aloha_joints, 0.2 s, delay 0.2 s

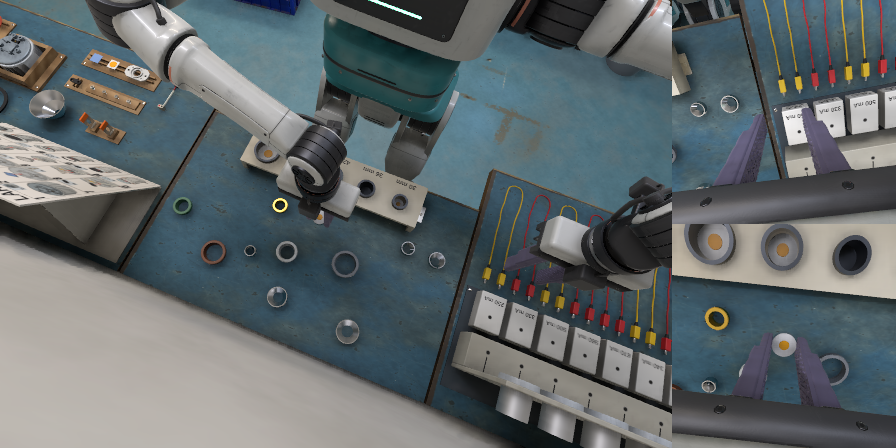R joints 98 11 -104 95 -83 77 -98, 418 4 76, 0 0 -100, 1 100 0, 29. L joints 122 78 -114 114 -81 94 -145, 381 385 163, 0 0 -100, 1 100 0, 45. Torso joints 334. Base. Camera 600 97 720, -27 -8 -96, -41 91 4
[2.127, 1.361, -1.983, 1.995, -1.421, 1.645, -2.534, 0.35, 1.718, 0.199, -1.816, 1.656, -1.446, 1.344, -1.710, 0.22, 0.334, 0.000, 0.000, 0.000]

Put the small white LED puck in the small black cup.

[2.126, 1.362, -1.983, 1.996, -1.421, 1.644, -2.534, 0.35, 1.755, 0.068, -1.792, 1.808, -1.434, 1.325, -1.434, 0.18, 0.335, 0.000, 0.000, 0.000]
